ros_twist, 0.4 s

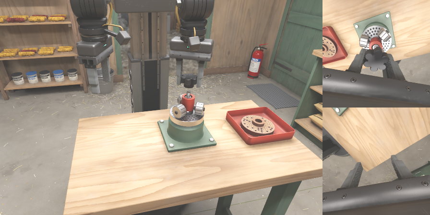R 451 -261 202, 0 0 -100, 90 -43 0, 68. L 485 -12 195, 0 1 -100, -55 -84 -1, 47. Base. Camera 1030 -253 462, -82 24 -52, 27 96 1

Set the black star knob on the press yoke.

right_twist: {linear: {x: 0.000, y: 0.000, z: 0.000}, angular: {x: 0.00, y: 0.00, z: 0.00}}
right_gripper: {position: 0.068}
left_twist: {linear: {x: 0.001, y: -0.002, z: -0.009}, angular: {x: 0.00, y: 0.00, z: 0.00}}
left_gripper: {position: 0.038}
cmd_vel: {linear: {x: 0.000, y: 0.000}, angular: {z: 0.000}}
